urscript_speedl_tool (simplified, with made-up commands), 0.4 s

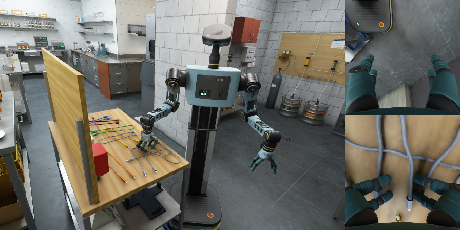R -126 693 1033, 0 100 0, -67 0 -74, 37, tips 19 -27 111, 19 26 111, -19 26 111, -19 -27 111. L 582 705 912, 0 100 0, 100 0 -6, 112, tips 19 66 131, 19 -66 131, -19 -66 131, -19 66 131. Base. Camera 1540, 2 39 92, 100 -5 0

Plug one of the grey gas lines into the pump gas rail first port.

right: speedl(in_tool([0.010, 0.006, -0.114, 0.00, 0.00, -0.17]), a=5)
right: rq_move(171)
right: set_thumb([0.000, 0.000, 0.000])
right: set_index([0.000, 0.000, 0.000])
right: set_middle([0.000, 0.000, 0.000])
right: set_ring([0.000, 0.000, 0.000])
left: speedl(in_tool([0.000, 0.000, 0.000, 0.00, 0.00, 0.00]), a=5)
left: rq_move(0)
left: set_thumb([0.000, 0.000, 0.000])
left: set_index([0.000, 0.000, 0.000])
left: set_middle([0.000, 0.000, 0.000])
left: set_ring([0.000, 0.000, 0.000])
set_base([0.000, 0.000, 0.000])
